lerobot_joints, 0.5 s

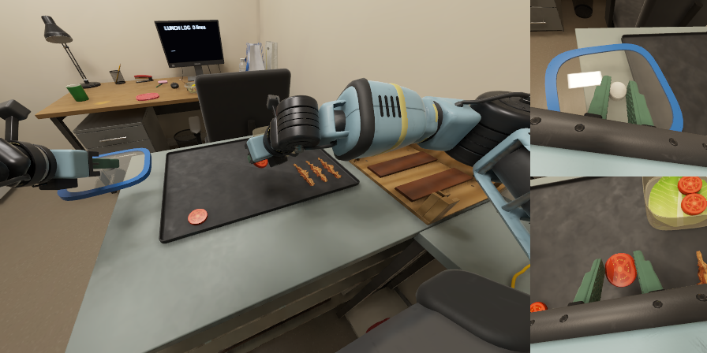R joints 136 44 -94 115 -124 71 71, 621 -165 99, 69 9 -72, 13 -99 0, 40. L joints 118 49 -70 105 -122 59 37, 681 191 131, 74 -31 -59, -38 -92 0, 22. Torso joints 249. Base. Head -22 41. Camera 240 -31 377, 70 -28 -66, -37 -93 0
{"right_j1.pos": 136.3, "right_j2.pos": 44.3, "right_j3.pos": -94.2, "right_j4.pos": 115.0, "right_j5.pos": -123.6, "right_j6.pos": 71.1, "right_j7.pos": 70.5, "right_grip.pos": 37, "left_j1.pos": 117.7, "left_j2.pos": 48.5, "left_j3.pos": -69.9, "left_j4.pos": 105.0, "left_j5.pos": -122.5, "left_j6.pos": 59.3, "left_j7.pos": 37.5, "left_grip.pos": 20, "t1.pos": 249.0, "forward.pos": 0.0, "left.pos": 0.0, "turn_left.pos": 0.0, "pan.pos": -21.6, "tilt.pos": 41.1}

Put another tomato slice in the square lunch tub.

{"right_j1.pos": 135.6, "right_j2.pos": 43.3, "right_j3.pos": -94.5, "right_j4.pos": 93.1, "right_j5.pos": -115.3, "right_j6.pos": 62.7, "right_j7.pos": 52.2, "right_grip.pos": 36, "left_j1.pos": 117.9, "left_j2.pos": 48.5, "left_j3.pos": -69.8, "left_j4.pos": 105.0, "left_j5.pos": -122.3, "left_j6.pos": 59.5, "left_j7.pos": 37.4, "left_grip.pos": 13, "t1.pos": 247.8, "forward.pos": 0.0, "left.pos": 0.1, "turn_left.pos": 0.0, "pan.pos": -21.6, "tilt.pos": 41.1}
